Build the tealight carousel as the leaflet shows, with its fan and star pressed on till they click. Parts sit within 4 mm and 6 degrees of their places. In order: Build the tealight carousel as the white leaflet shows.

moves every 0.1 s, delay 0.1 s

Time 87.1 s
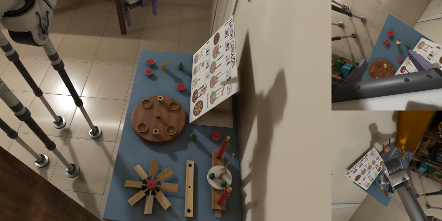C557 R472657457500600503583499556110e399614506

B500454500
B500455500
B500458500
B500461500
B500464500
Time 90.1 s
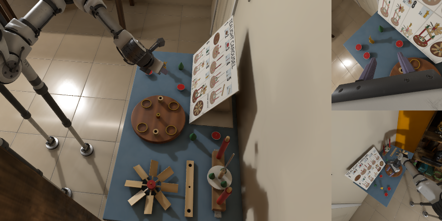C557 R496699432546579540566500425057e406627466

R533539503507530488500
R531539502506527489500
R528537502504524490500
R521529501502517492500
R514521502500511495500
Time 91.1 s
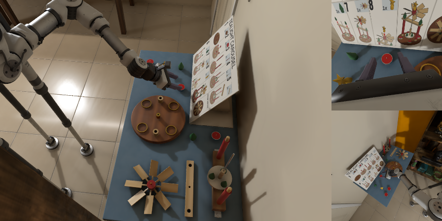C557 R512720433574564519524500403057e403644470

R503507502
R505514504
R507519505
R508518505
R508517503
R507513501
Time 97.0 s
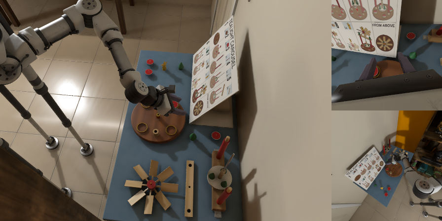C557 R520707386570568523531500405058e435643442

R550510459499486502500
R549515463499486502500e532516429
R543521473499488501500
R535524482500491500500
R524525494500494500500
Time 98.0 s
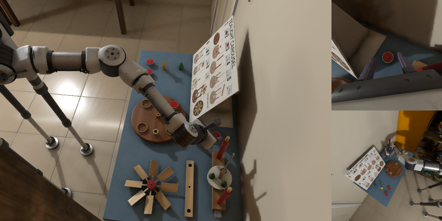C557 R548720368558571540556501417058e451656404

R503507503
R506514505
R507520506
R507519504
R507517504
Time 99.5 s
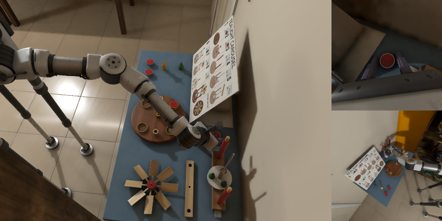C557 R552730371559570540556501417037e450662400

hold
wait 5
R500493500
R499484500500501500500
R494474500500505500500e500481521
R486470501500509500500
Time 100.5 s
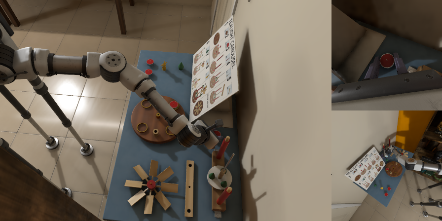C557 R551723371560570538552501415037e450658404

R474471503500512500500
R462475504500516500500
R451481505500519501500
R444485506500522501500e472479563
R438491506500523501500
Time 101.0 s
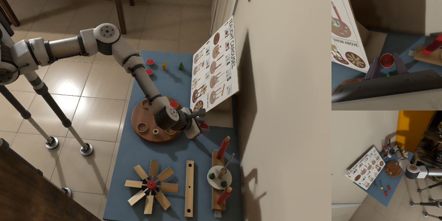C557 R529713373569570517524501403037e442648431

R435498506500524501500
R441509505500523501500
R452518504500521500500
R469523501500514500500
R485521500500508501500
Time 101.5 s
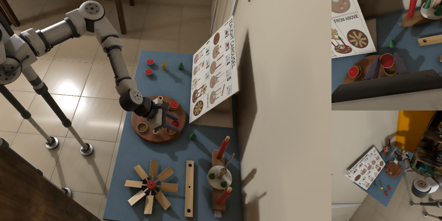C557 R506718375571571496493501400037e427646453

R496513499
R500505500500501500500
R500501500
hold
hold
R500502500
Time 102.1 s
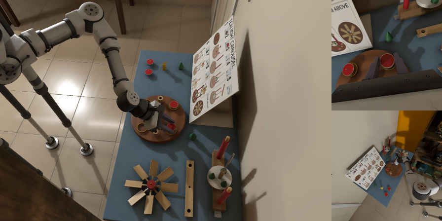C557 R505721374570571494490501401037e426647453

R500504500
R500506500
R500506500
R500505500
R500504500
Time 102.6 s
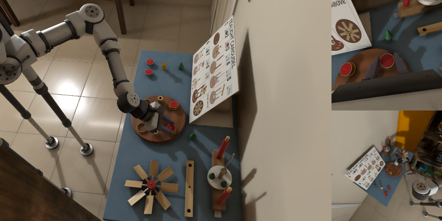C557 R505724374570571494490501401037e426649453

R500505500
R500505500500500500521
hold
hold
hold
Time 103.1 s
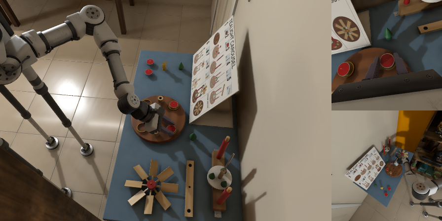C557 R505725374570571494490501401053e426650453

hold
hold
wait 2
R496492501
R491482502
R485471506500498500500
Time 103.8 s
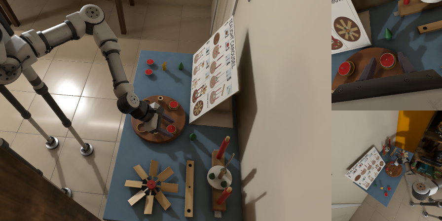C557 R503722375570571494490501401058e425648454

R480466513500495500500
R475468531500491500500
R472473549500487500500
R471482563500485500500
R472490568500484500500
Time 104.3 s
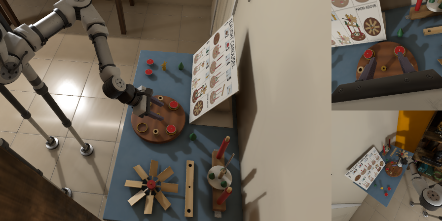C557 R490707396570571507509501400058e411638465

R474496570500484500500
R476499570500484500500
R476503571500484500500
R477506571501484500500
R479509571501484500500
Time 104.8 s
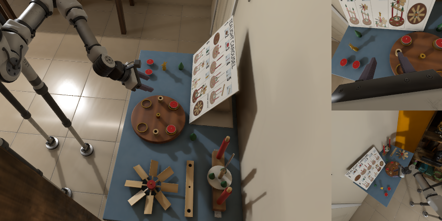C557 R478708427567571524533501406058e384634476

R482513569500484500500
R488520562500485500500
R494525551500487500500
R500525533500491501500
R502521519500494501500
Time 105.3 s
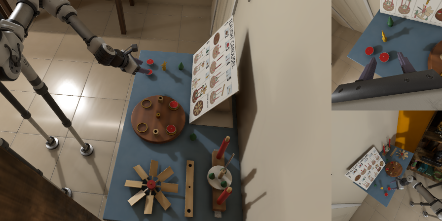C557 R473718455559571539554501416058e370639479

R503512507
hold
hold
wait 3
R500499499
hold
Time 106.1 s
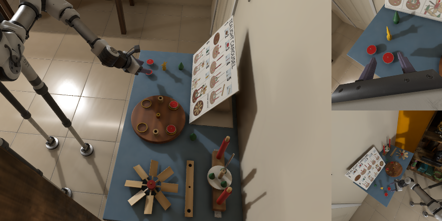C557 R473721457558571540556501417058e372641479

hold
hold
R502507501
R505515503500500499500
R507520504
R507519505
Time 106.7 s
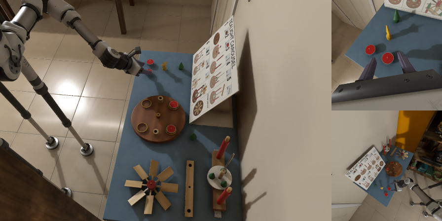C557 R475725458558571540556501417058e373645479

R506516504
R505513503
hold
R501503501
R500500500
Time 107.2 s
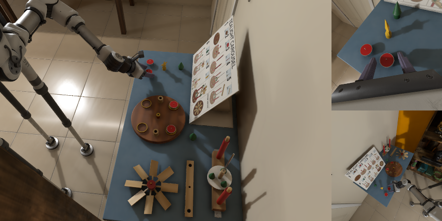C557 R477731459559571540556501417058e375648479

R500500500500500500475
R500500500
hold
hold
hold
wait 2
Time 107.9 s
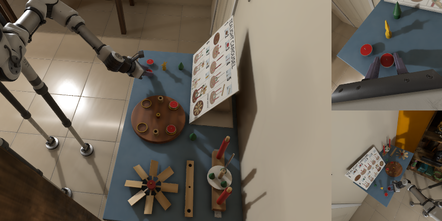C557 R477731459559571540556501417037e375648479

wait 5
R500493500
R500485498500501500500
R500474491501505500500
R500468481501510500500
R500467463500516500500
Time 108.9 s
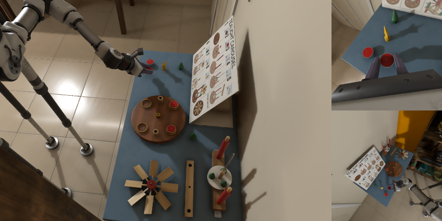C557 R477720454562570535548501412037e374641479

R499471448499520500500
R498478436500523500500
R497484432500523500500
R497489430500523500500
R497492430500523500500
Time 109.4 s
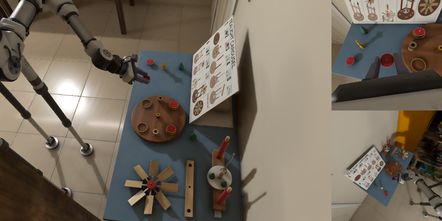C557 R476711422571570509512501401037e379631477

R497496429500523500500
R496498429499523500500e532501492
R496503430499524501500e535507489
R495508432500524500500e538509487
R496517441500522500500e536515487
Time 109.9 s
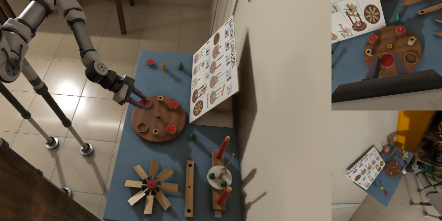C557 R474712387568571481471501404037e396632472

R496522454500519500500
R498524473499513500500
R499520487500507500500
R499512496500503500500
hold
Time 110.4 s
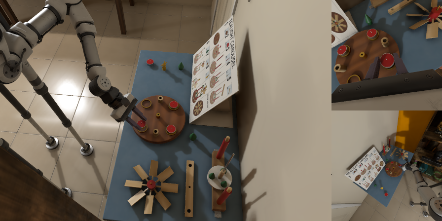C557 R474721377564571470456501410037e405640469

hold
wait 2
R501502501
R501504501
R501506501
R500506500
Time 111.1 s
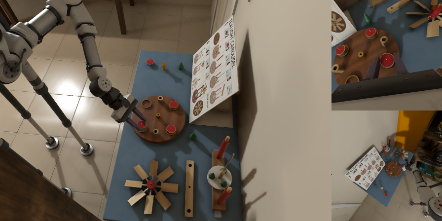C557 R474722377564571469456501410037e404641469

R500505500
R500505500
R500505500
R500505500500500500521
hold
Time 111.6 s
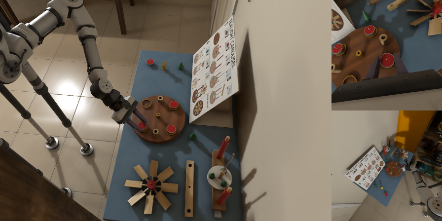C557 R474725377564571469456501410037e405643469

hold
hold
hold
hold
hold
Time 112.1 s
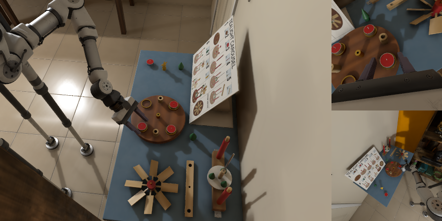C557 R474725377564571469456501410058e404644469

hold
R497492502
R493483505500499500500
R492478515500494500500
R494479528500488501500
R500488547500482501500e468493512
R506497562500477501500
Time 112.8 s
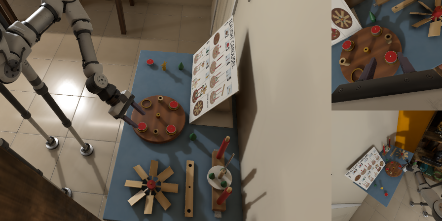C557 R471717388567571479469501405058e396636473

R509504572500474500500
R509505574500473500500
R508505575500473500500
R506503574500473500500e473504506
R504502575501473500500e476504505
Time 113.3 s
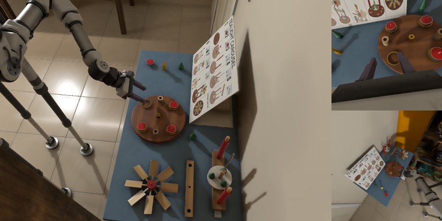C557 R475718425569571510515500401058e379637478

R502501575501473500500e481502503
R501499575501474500500e484499502
R499499573500475500500e486501501
R498500567500477500500
R498502558500479500500
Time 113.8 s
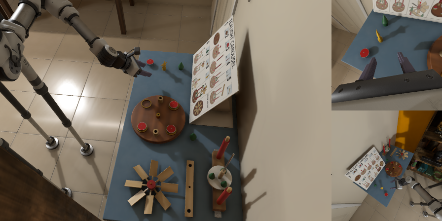C557 R475719461558571539556501417058e370638479

R499504542501483500500
R500506527501488500500
R501506512500494500500
hold
hold
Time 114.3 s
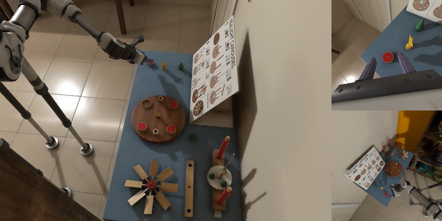C557 R474721474550571549570501428058e371641479

hold
R502506502
R505514504
R506519506
R506519505
R505516505
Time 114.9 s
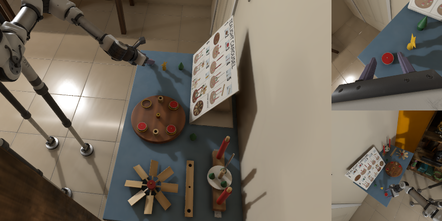C557 R476727476550571549570501428058e373645479

R505512504
R502507502
R501503501
hold
R500500500501500500476
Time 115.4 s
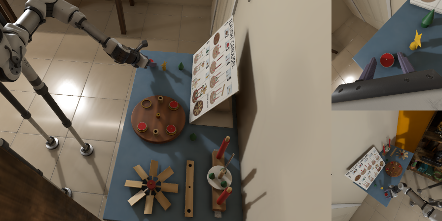C557 R478730477550571549570501428058e375647479

hold
hold
hold
hold
hold
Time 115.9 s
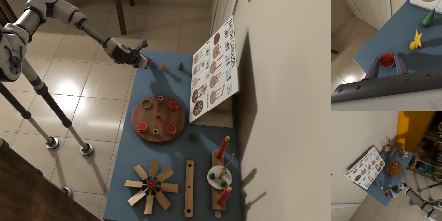C557 R478730477550571550570502428037e375648479

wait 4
R500493500
R500484499500501500500
R500473492500504500500
R500467481500508500500
R500465463500512500500
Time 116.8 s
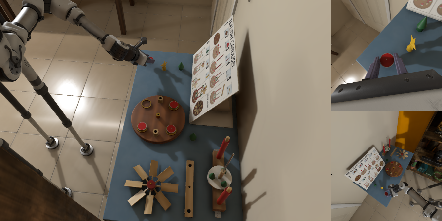C557 R478719472554571546564502423037e373641479

R499469448500516500500
R499477436499518500500
R499484432499518500500
R499490429499518500500
R498494429500519500500
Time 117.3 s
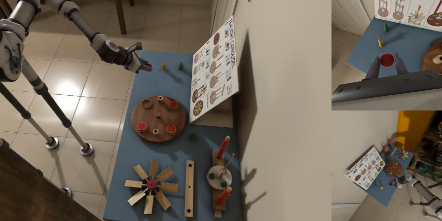C557 R478710443564571530541501409037e376632478

R498500429500519500500
R498506431500519500500
R498516441500517500500
R498523453499515500500
R499525472499510500500
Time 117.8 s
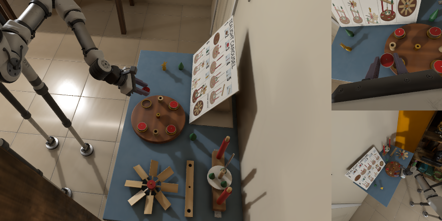C557 R477715412570571509512501401037e389638475

R500521486500506500500
R500513496
hold
hold
hold
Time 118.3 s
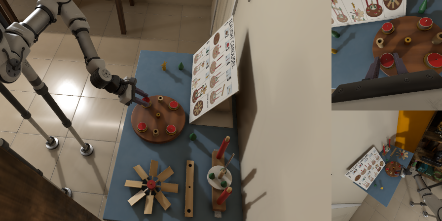C557 R477721408570571506507501400037e392643475

hold
R500502501
R501504502
R501506501
R500506500
R499506500
R500505501
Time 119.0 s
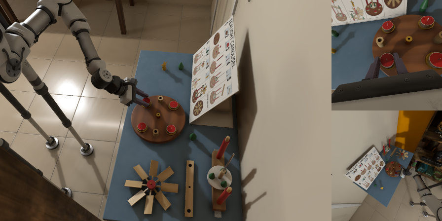C557 R477723409570571506507501400037e392644475

R500505501
R500505500500500500521
hold
hold
hold
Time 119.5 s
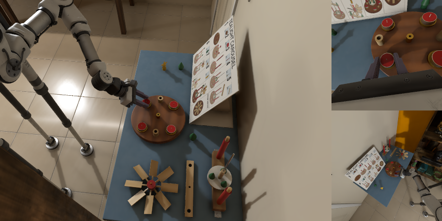C557 R477725409570571506507501400037e392646475

hold
hold
hold
hold
R496491500e493497503
R492481499e492489503
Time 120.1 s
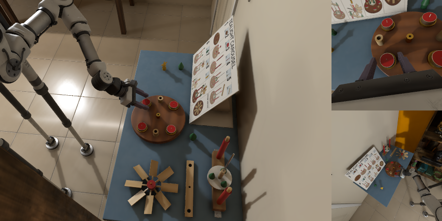C557 R476724409570571506507501400058e391646475

R491468495500501500500
R495461489500503499500
R511456477500505499500
R529457465500506499487
R543461456500506498500
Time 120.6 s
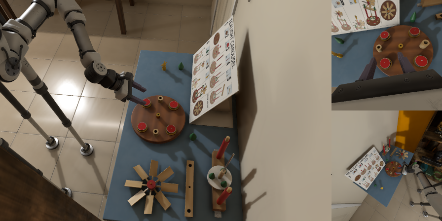C557 R479705401571570502501501400058e396632472

R548466454499507498500
R550470454499507498500
R552472455499507498500
R553475454500506498500
R554478455500506498500
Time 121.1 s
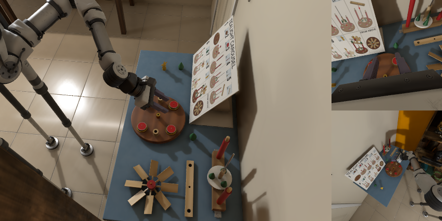C557 R507689375573568492489500401045e419624457

R555480455500507498500
R556481455500507498500
R557485455499507498500
R556490456499506498500
R553499461500506498500
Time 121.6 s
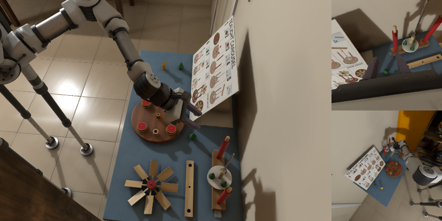C557 R533681355573566484479500402045e438625435

R548507467500506498500
R535514479
R522516489500502499500
R510512497500501499500
hold
